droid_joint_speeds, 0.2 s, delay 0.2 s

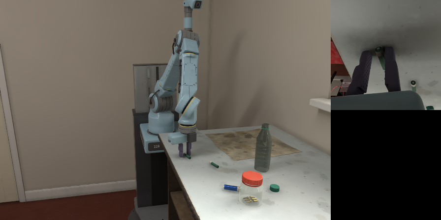R joints -21 34 -25 111 10 47 -45, 531 24 933, -1 0 -100, -26 96 1, 23. Torso joints 526. Base. Camera 1479 -235 1367, -95 17 -25, 18 98 -1

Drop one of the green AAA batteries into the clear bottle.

[0.00, 0.00, 0.00, 0.00, 0.00, 0.00, 0.00, 1.00, 0.000, 0.000, 0.000, 0.00]
